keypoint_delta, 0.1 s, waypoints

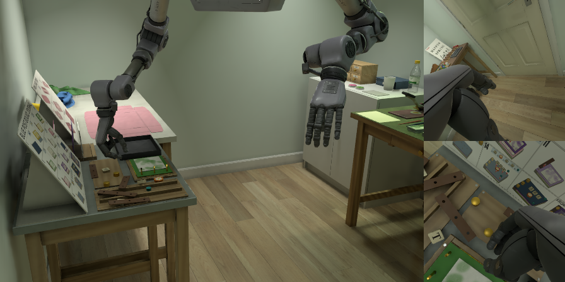R -318 517 1336, 60 79 15, -71 61 -35, 14, tips 15 32 124, 22 61 125, 5 61 125, -11 41 66, -27 37 59. L 269 329 981, 0 100 0, 43 0 90, 96, tips 15 12 123, 26 -105 124, 5 -106 125, -16 -106 122, -40 -102 103. Base. Camera 595, 0 33 94, 100 0 0

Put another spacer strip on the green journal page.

R500500500518485508482515492t500474502i503528502m500484476r500500500l500500500 L500500500 B500500500
